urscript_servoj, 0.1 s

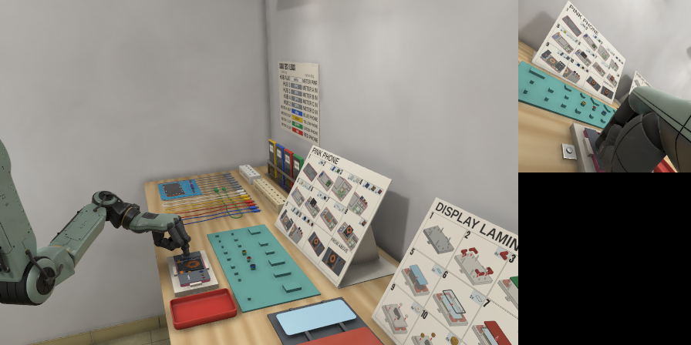R joints -81 3 98 -66 -97 81, 358 374 36, 47 -9 -88, 86 -18 48, 0, tips 27 53 97, 23 59 149, 8 52 90, -13 49 80. Torso joints 635. Camera 619 -723 603, -3 96 -29, 100 1 -5
servoj([-1.4195, 0.0597, 1.7158, -1.1600, -1.7010, 1.4129])
rq_move(255)
set_thumb([0.027, 0.053, 0.097])
set_index([0.023, 0.059, 0.149])
set_middle([0.008, 0.052, 0.090])
set_ring([-0.013, 0.049, 0.080])
set_torso([0.635])

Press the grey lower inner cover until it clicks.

servoj([-1.4140, 0.0611, 1.7457, -1.1551, -1.7132, 1.3764])
set_thumb([0.028, 0.053, 0.097])
set_index([0.023, 0.056, 0.148])
